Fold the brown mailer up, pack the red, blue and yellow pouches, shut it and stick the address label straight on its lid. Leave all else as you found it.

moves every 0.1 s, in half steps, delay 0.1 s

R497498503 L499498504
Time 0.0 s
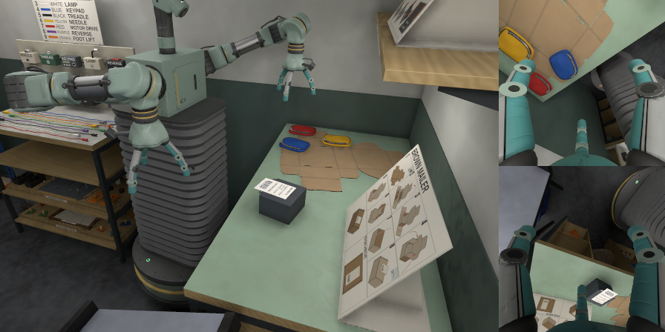C529 R437606433500600500542500591142t500418647i571541647m429541647e368554442 L542589562500600500458500409142t500582647i571459647m429459647e532541631

B502497499
B506490496
R497498500 L499498499 B513479493
B519469490
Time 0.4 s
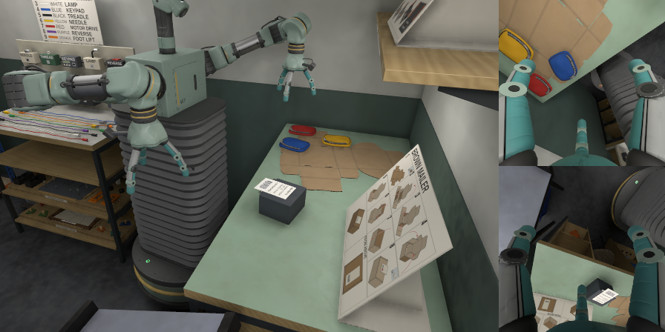C529 R436605430500600500543500590142t500418647i571541647m429541647e367554437 L542589558500600499457499410142t500582647i571459647m429459647e533541625

B525460487
B529452484
B533447482
B534444481
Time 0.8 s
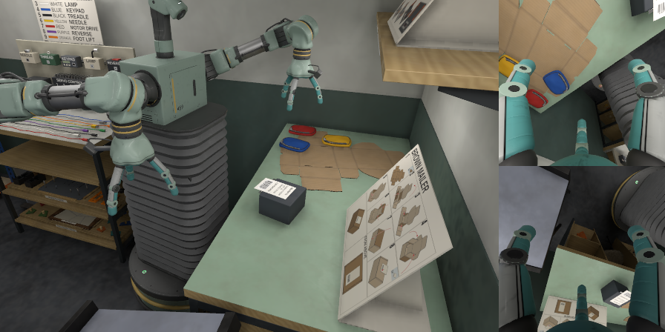C529 R433606408500600500547500588142t500418647i571541647m429541647e365554423 L543590532500600500453500412142t500582647i571459647m429459647e536541605

B535443480
B534444481
B532447482
B529452484
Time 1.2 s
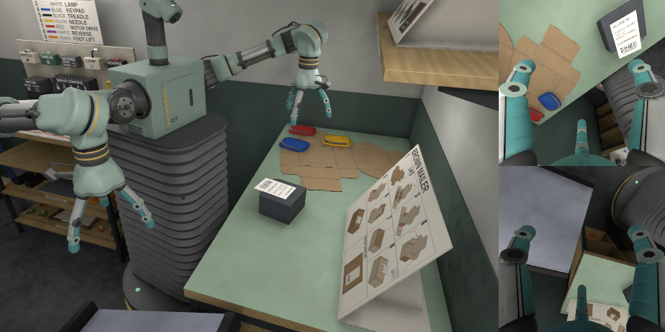C529 R426606380500600500551500586142t500418647i571541647m429541647e359555399 L543589497500600500449500414142t500582647i571459647m429459647e540541571

B525459486
B520468489
B514477492
B507488496
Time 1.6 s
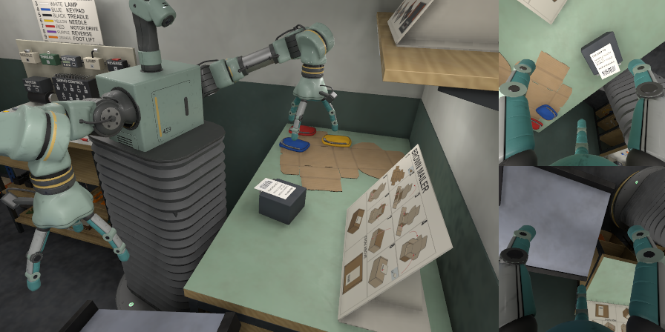C529 R421606360500600501555499584142t500418647i571541647m429541647e353554381 L542589473500600501445501416142t500582647i571459647m429459647e542541546

hold
hold
hold
hold
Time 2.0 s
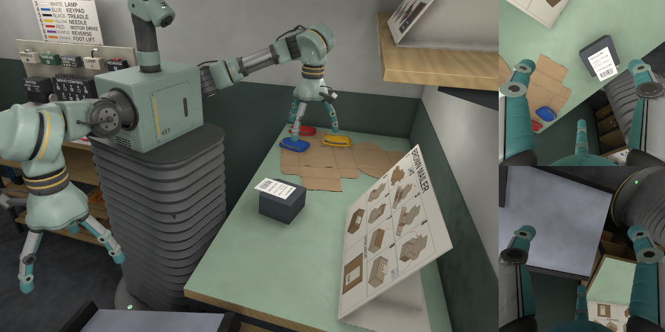C529 R420605360500600500555500584142t500418647i571541647m429541647e352554378 L542589472500600500445500416142t500582647i571459647m429459647e542541542

hold
hold
hold
hold
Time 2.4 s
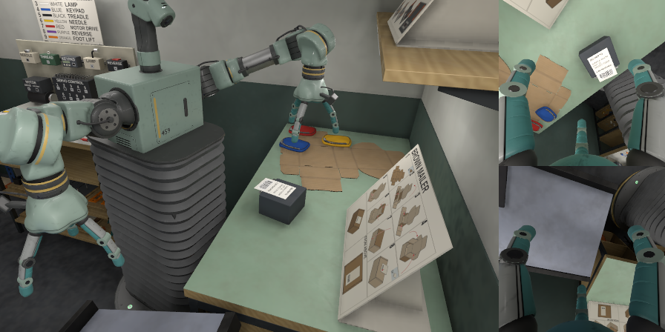C529 R420606358500600501555500583142t500418647i571541647m429541647e352555378 L542589471500600500445500417142t500582647i571459647m429459647e542541541

hold
hold
hold
L503502508500496500500
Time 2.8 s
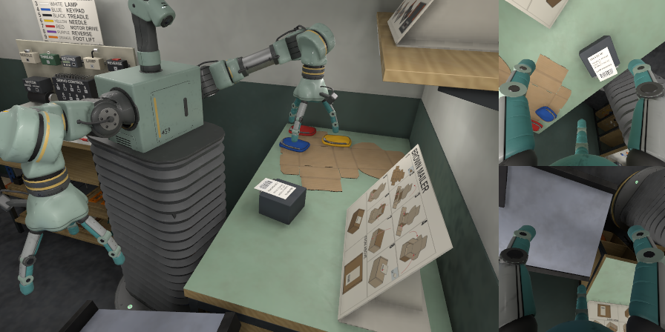C529 R420606359500600500555500584142t500418647i571541647m429541647e352554378 L542589472500600500445500416142t500582647i571459647m429459647e542541541

L522518548500480500500
L545536596500460500500
L563552632500444500500
L569558643500438500500
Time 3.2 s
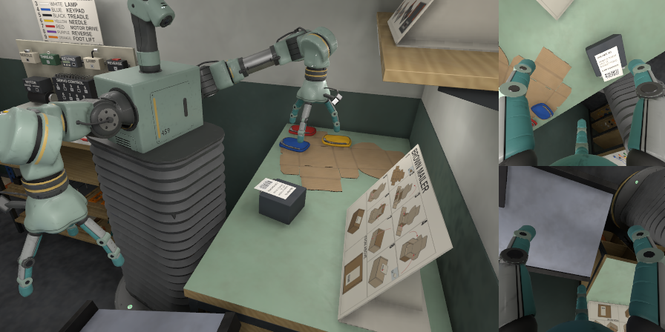C529 R420606359500600501555500583142t500418647i571541647m429541647e352554378 L546593480500600500457500410142t500582647i571459647m429459647e543544548

L567558642500438500500
L566558640500438500500
L564558639500438500500
L567558639500438500500
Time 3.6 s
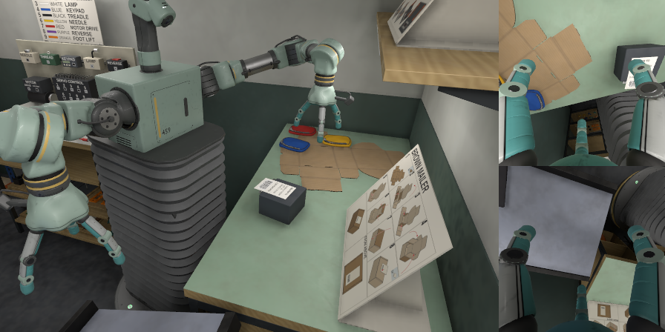C529 R420606359500600500555500583142t500418647i571541647m429541647e352555378 L560605508500600500498500400142t500582647i571459647m429459647e541555575

L567558639500438500500
L569558640501438499500
L567558642501438499500
L566560640501438499500
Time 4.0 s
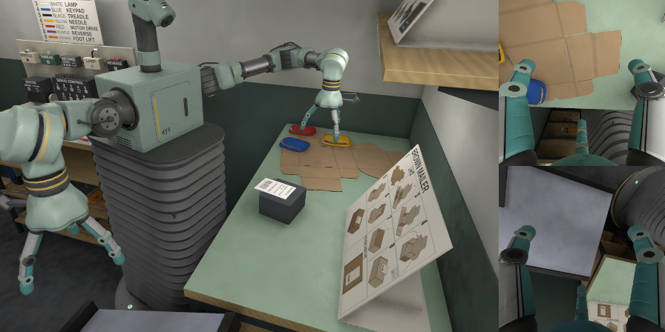C529 R420606359500600500555500584142t500418647i571541647m429541647e352555378 L572615531500600500535500406142t500582647i571459647m429459647e535563591

L566560640500438500500
L567558639501438499500
L564554636501440499500
L562548630501442499500
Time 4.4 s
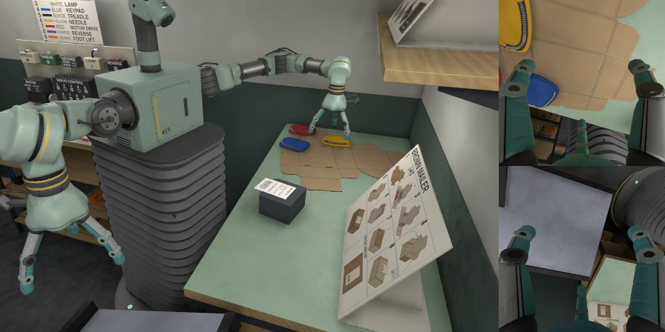C529 R420606359500600500555500584142t500418647i571541647m429541647e352555378 L584626555499600500566500425142t500582647i571459647m429459647e530569601

L557544623501444499500
L556538616501446499500
L555536615501448499500
L556534613501450499500
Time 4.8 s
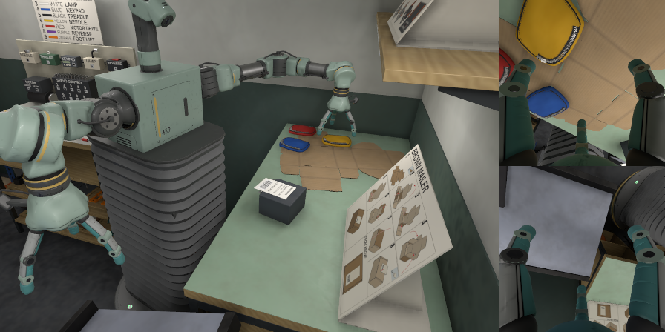C529 R420606359500600500555500584142t500418647i571541647m429541647e352554378 L594633576499600500587500451142t500582647i571459647m429459647e529573602

L555536615501450499500
L550532608501452499500
L535522575501466499500
L517508540
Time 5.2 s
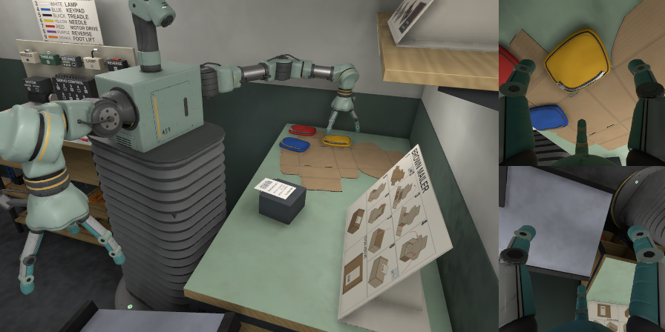C529 R420606359500600500555500584142t500418647i571541647m429541647e352554378 L602639593499600500597501475142t500582647i571459647m429459647e531574599

hold
L499496501
hold
hold
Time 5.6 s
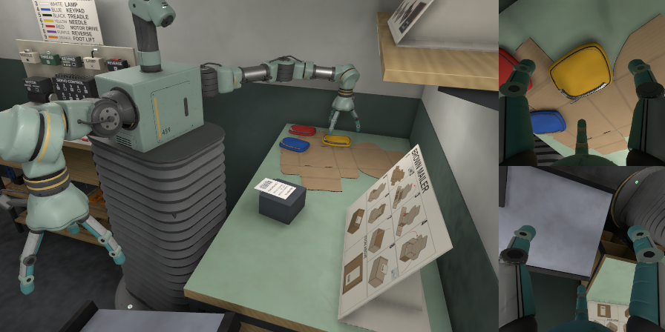C529 R420606359500600500555500584142t500418647i571541647m429541647e352554378 L603640596500600500598500479142t500582647i571459647m429459647e533575596

hold
L497496500
L496494499
hold
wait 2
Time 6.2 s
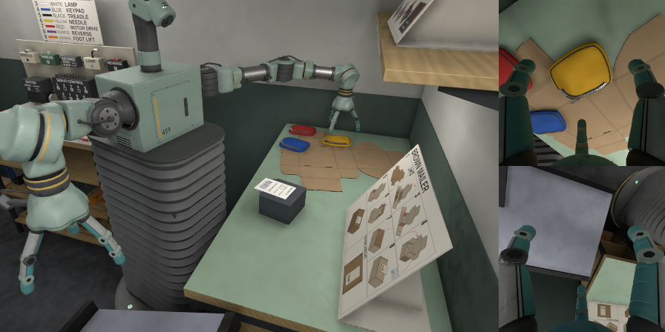C529 R420606359500600500555500584142t500418647i571541647m429541647e352554378 L603640595500600500598500479142t500582647i571459647m429459647e533575596

L500522500
L500546500499502499500
L499562501
L499560501
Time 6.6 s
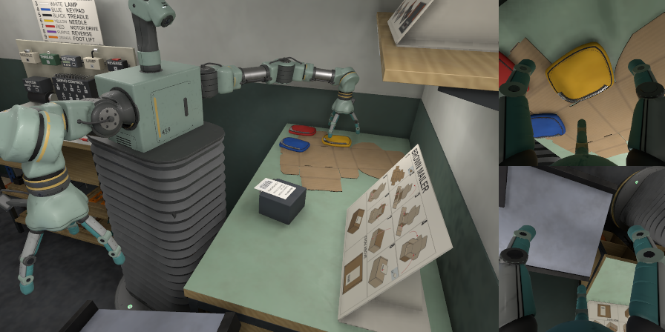C529 R420606359500600500555500584142t500418647i571541647m429541647e352554378 L603644595500600500598500478142t500582647i571459647m429459647e533577596

L497552503500502500500
L497542500
L497526500
hold
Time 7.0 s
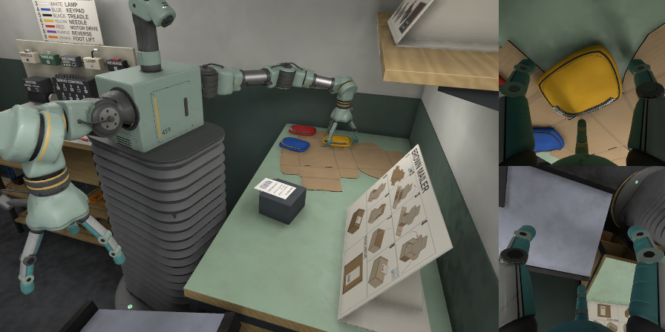C529 R420606359500600500555500583142t500418647i571541647m429541647e352554378 L604654595500600500597500477142t500582647i571459647m429459647e534581594

hold
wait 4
L496496501
hold
hold
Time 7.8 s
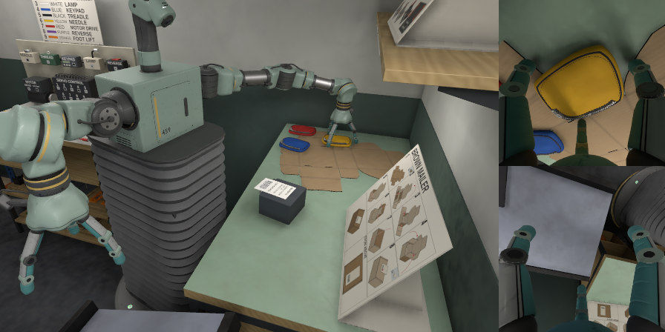C529 R420606359500600500555500584142t500418647i571541647m429541647e352554378 L603655596500600500597500477142t500582647i571459647m429459647e534582594

hold
Lt500496500i497501500m503501500
Lt500491503i490506503m510506503
Lt500487503i486508504m514508504
Lt500487503i486508503m514508503
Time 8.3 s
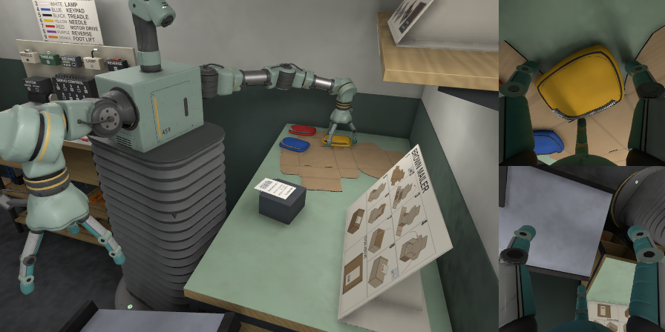C529 R420606359500600500555500584142t500418647i571541647m429541647e352554378 L603655596500600500597500477135t500576648i565462648m435462648e534582594

Li488507502m512507502
Lt500492501i486508502m514509502
Lt500492500i490506500m516510501
Lt500492499i493504499m518511501
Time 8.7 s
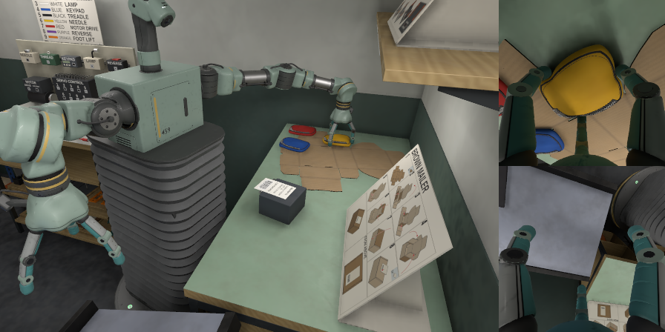C529 R420606359500600500555500584142t500418647i571541647m429541647e352554378 L603654595500600499597500477107t500563650i550471651m445468650e534582594

Lt500492499i496503498m517511500
Lt500491498i496503498m515509499
Lt500489497i495503497
Li494503498
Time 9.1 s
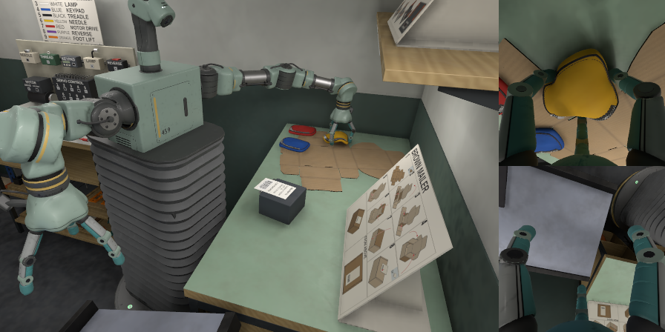C529 R420606359500600500555500583142t500418647i571541647m429541647e352554378 L603654595499600499597500477084t500552649i544475649m459477650e534582594

Lm507504499
Lt500498499i498501499
Lt500499500m507504499
Lm506504499
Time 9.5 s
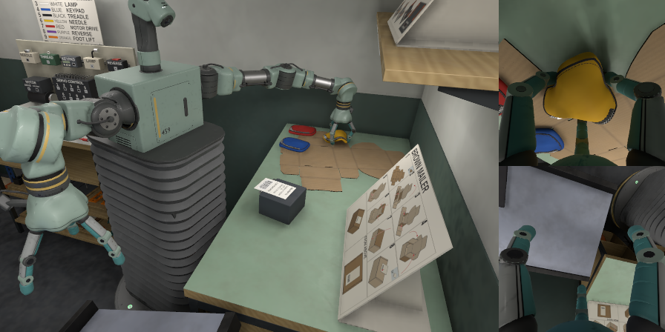C529 R420606359500600500555500584142t500418647i571541647m429541647e352554378 L603654595499600499597500477073t500545646i539477647m463479649e534582594

hold
hold
L499496501
L499476501
L499452499
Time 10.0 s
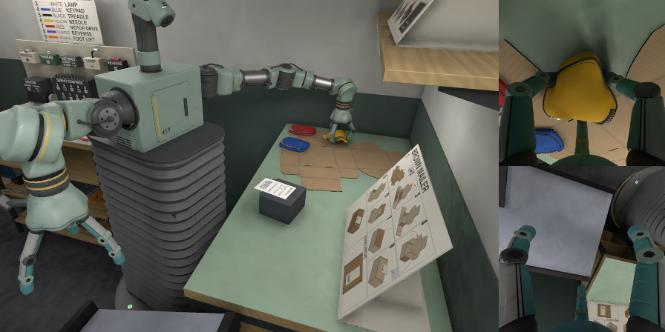C529 R420606359500600500555500584142t500418647i571541647m429541647e352554378 L603654595500600500597500477070t500545647i539477646m466481649e534582594

L492432483
L482426462
L468434425
L455444392500502500500
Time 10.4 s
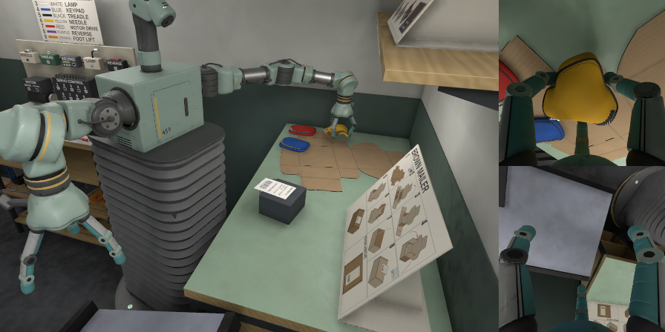C529 R420606359500600500555500584142t500418647i571541647m429541647e352554378 L602644592500600500597500477069t500545647i539477646m468482648e531576599

L447454370
L444458361e499480499
L444458358500502500500
L443460360
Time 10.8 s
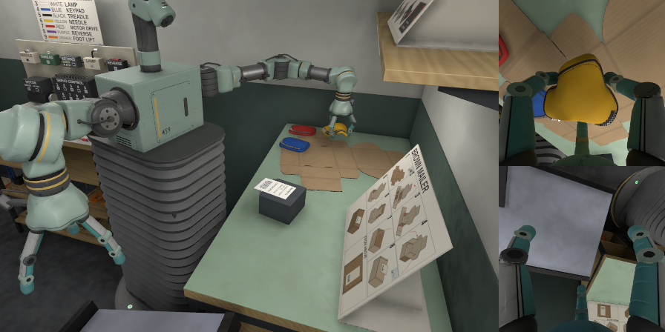C529 R420606359500600500555500583142t500418647i571541647m429541647e352554378 L595637573500600500597500476069t500545647i539477646m468482648e530574601

L443462360499502501500
L441466358499502501500
L441470356499504501500
L440474351
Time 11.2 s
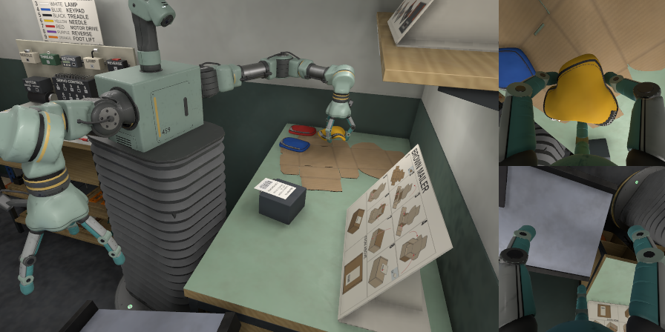C529 R420606359500600500555500583142t500418647i571541647m429541647e352554378 L585631548500600500597500475069t500545647i539477646m468482648e533571596

L440478348
L438482347499502501500
L438484347e543488398
L438486347499504501500
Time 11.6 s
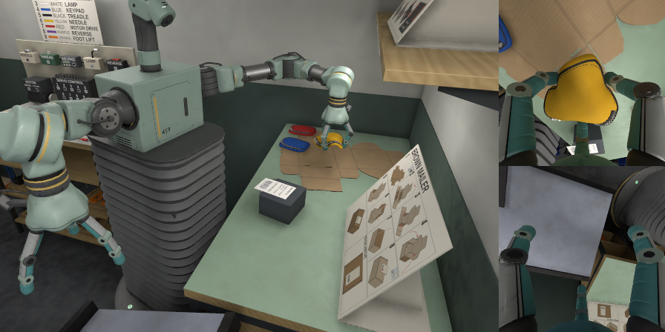C529 R420606359500600500555500584142t500418647i571541647m429541647e352554378 L574627519500600500596500473069t500545647i539477646m468482648e542569579

L438488347
L437490346
L437492348500502500500
L440492351
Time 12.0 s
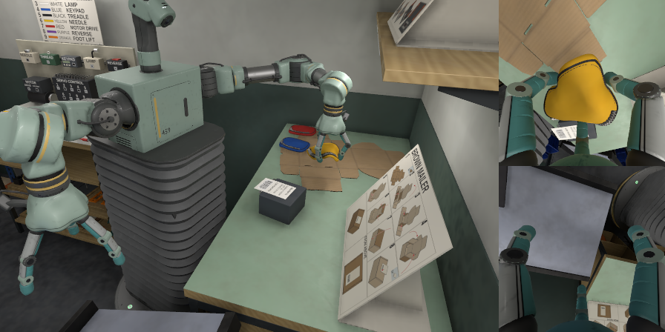C529 R420606359500600500555500584142t500418647i571541647m429541647e352554378 L565625496500600500596500472069t500545647i539477646m468482648e547568564

L443494354499504499500
L443496357
L443498357
L441500358499502501500
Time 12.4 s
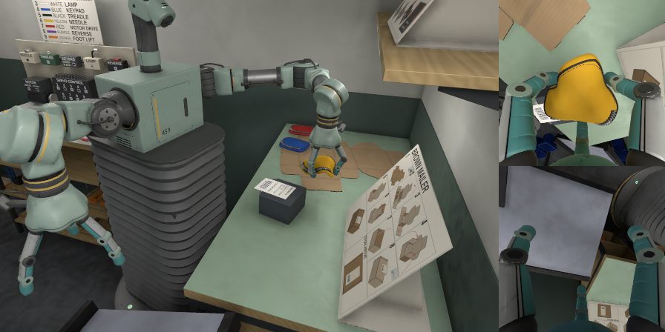C529 R420606359500600500555500584142t500418647i571541647m429541647e352554378 L555625470500600501595500470069t500545647i539477646m468482648e548568540

L443500357
L443500360
L444500358499502499500
L444502361
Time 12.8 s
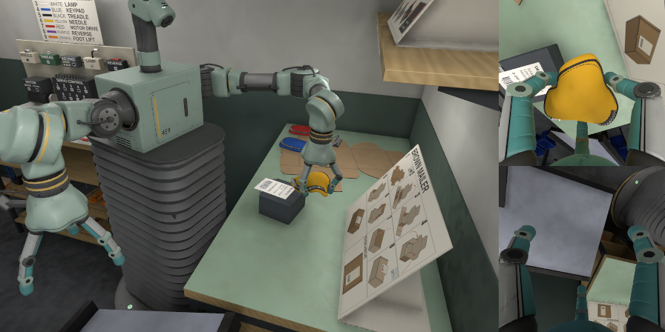C529 R420606359500600500555500584142t500418647i571541647m429541647e352554378 L544625441499600501595501469069t500545647i539477646m468482648e541568509

L447518370499504499500
L452538384
L465566419
L480588455
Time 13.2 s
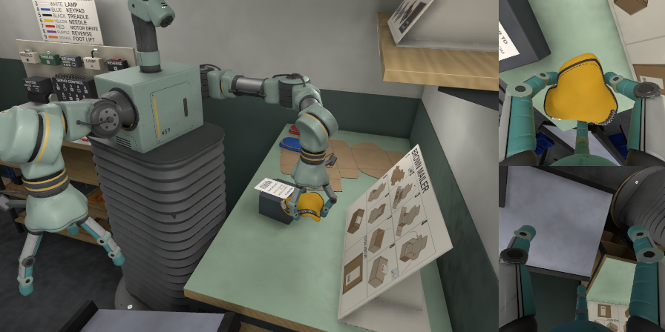C529 R420606359500600500555500583142t500418647i571541647m429541647e352554378 L536628421500600501595501468069t500545647i539477646m468482648e531569491

L493600484
L499600499
L499586504
L499566504
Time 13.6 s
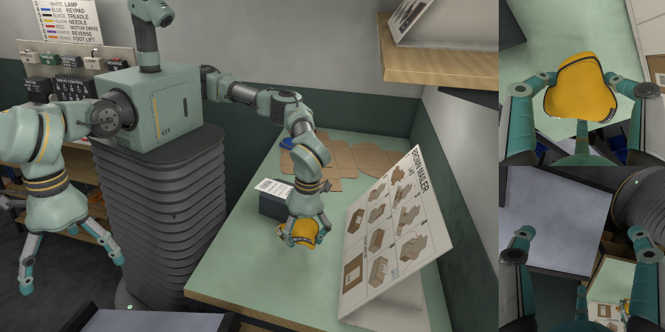C529 R420606359500600500555500584142t500418647i571541647m429541647e352554378 L534644415500600501595500468069t500545647i539477646m468482648e526580485

L499538504
L500516503
hold
hold
